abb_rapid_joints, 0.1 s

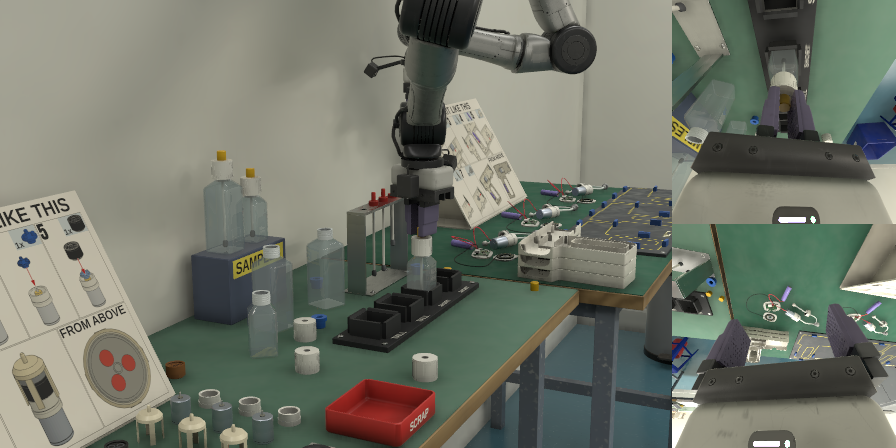R joints -29 10 -15 134 2 -103 18, 196 -193 282, 0 0 -100, 0 -100 0, 94. L joints 17 50 -92 110 17 -61 -42, 160 235 138, 0 0 -100, -82 57 -1, 14. Torso joints 670. Base. Camera 65 1759 479, 15 -96 -21, -99 -15 -2
T_ROB_R: MoveAbsJ [-28.8,10.5,-14.8,133.8,1.8,-103.4,18.4], vmax, fine, tool0;
T_ROB_R: g_MoveTo 94.0;
T_ROB_L: MoveAbsJ [17.2,50.1,-92.4,110.2,17.3,-60.6,-41.9], vmax, fine, tool0;
T_ROB_L: g_MoveTo 14.1;
Set_torso [670.5];
Set_base [0.0,0.0,0.0];

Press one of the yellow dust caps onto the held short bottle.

T_ROB_R: MoveAbsJ [-28.8,10.6,-14.7,133.8,1.9,-103.4,18.4], vmax, fine, tool0;
T_ROB_L: MoveAbsJ [16.9,49.4,-92.5,108.6,17.1,-59.9,-42.0], vmax, fine, tool0;
T_ROB_L: g_MoveTo 0.0;
